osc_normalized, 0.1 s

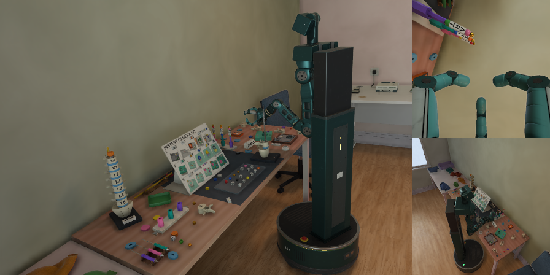R 448 205 230, 81 58 -3, 8 -6 100, 46, tips 0 -32 136, 27 16 136, -27 16 136. Base. Camera -1288 1394 841, 84 -42 -33, -48 -87 -12

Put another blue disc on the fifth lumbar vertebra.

[0.009, -0.002, -0.013, -0.033, -0.011, 0.035, 0.37, 0.000, 0.000, 0.000, 0.000, 0.000, 0.000, 0.000, 0.000, 0.000, 0.000, 0.000, 0.000]
